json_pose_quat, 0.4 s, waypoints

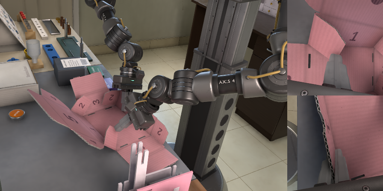R 355 -49 21, 30 34 -89, 95 -2 31, 3. L 477 71 61, 38 -46 -80, -22 -89 41, 0. Base. Camera 962 666 668, -59 -61 -53, -76 65 10
{"right": {"position": [0.355, -0.049, 0.021], "rotation": [0.011, -0.676, -0.699, -0.231], "gripper": 0.003}, "left": {"position": [0.477, 0.071, 0.061], "rotation": [0.229, 0.947, -0.062, 0.214], "gripper": 0.000}, "base": [0.000, 0.000, 0.000]}

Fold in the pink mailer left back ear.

{"right": {"position": [0.356, -0.049, 0.018], "rotation": [0.011, -0.677, -0.700, -0.229], "gripper": 0.000}, "left": {"position": [0.405, 0.130, 0.099], "rotation": [0.230, 0.947, -0.063, 0.213]}}
